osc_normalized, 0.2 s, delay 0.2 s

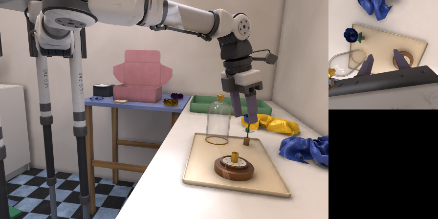R 793 199 124, 18 20 -96, 77 -64 1, 57. Camera 954 -413 263, -56 80 -21, 82 58 3

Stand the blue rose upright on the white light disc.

[-0.031, 0.235, 0.016, -0.117, 0.099, 0.049, -0.05]
